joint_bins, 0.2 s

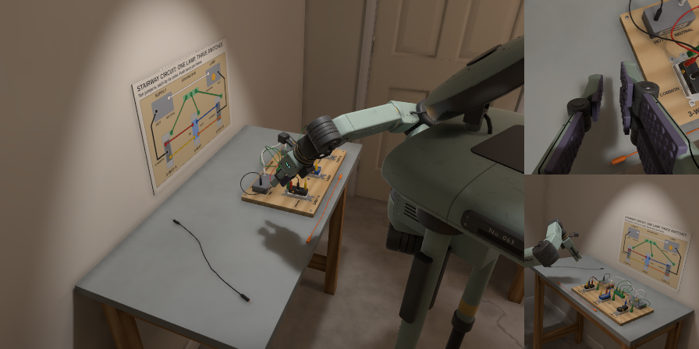R joints 58 110 -55 140 -87 88 78, 601 115 176, 59 11 -80, 17 -98 0, 17. Torso joints 619. Base. Camera -180 715 823, 69 -48 -54, -58 -81 -2

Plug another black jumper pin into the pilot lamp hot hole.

98 132 134 126 146 148 155 35 128 128 128 128
